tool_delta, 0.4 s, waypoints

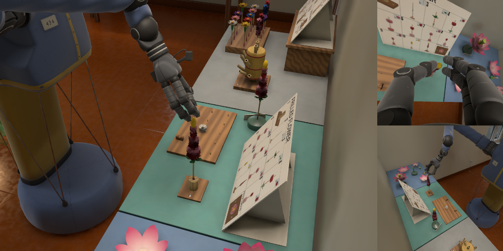R 14 662 909, 50 78 -37, -21 -30 -93, 11, tips 0 -17 177, 15 16 178, -15 15 178. Camera 981, 0 62 79, 100 -1 0

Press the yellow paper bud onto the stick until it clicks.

R494497509500500500489t500511496i500491497m500491497
